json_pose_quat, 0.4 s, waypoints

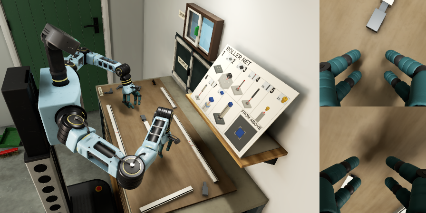R 449 -224 77, 1 1 -100, -83 -56 -1, 38, tips 19 -27 131, 19 27 131, -19 27 131, -19 -27 131. L 422 188 69, 19 -35 -92, -88 -48 0, 35, tips 19 26 131, 19 -25 131, -19 -26 131, -19 26 131. Base. Camera 119 -957 937, 31 74 -60, 94 -35 6
{"right": {"position": [0.449, -0.224, 0.077], "rotation": [0.005, -0.883, 0.470, -0.001], "gripper": 0.038, "thumb": [0.019, -0.027, 0.131], "index": [0.019, 0.027, 0.131], "middle": [-0.019, 0.027, 0.131], "ring": [-0.019, -0.027, 0.131]}, "left": {"position": [0.422, 0.188, 0.069], "rotation": [0.103, 0.842, -0.499, 0.176], "gripper": 0.035, "thumb": [0.019, 0.026, 0.131], "index": [0.019, -0.025, 0.131], "middle": [-0.019, -0.026, 0.131], "ring": [-0.019, 0.026, 0.131]}, "base": [0.000, 0.000, 0.000]}

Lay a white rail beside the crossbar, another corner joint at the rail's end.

{"right": {"position": [0.434, -0.367, 0.078], "rotation": [-0.001, -0.992, 0.124, 0.000]}, "left": {"position": [0.377, 0.323, 0.077], "rotation": [0.034, 0.960, -0.237, 0.146], "thumb": [0.019, 0.025, 0.131], "index": [0.019, -0.026, 0.131], "middle": [-0.019, -0.027, 0.131], "ring": [-0.019, 0.027, 0.131]}}
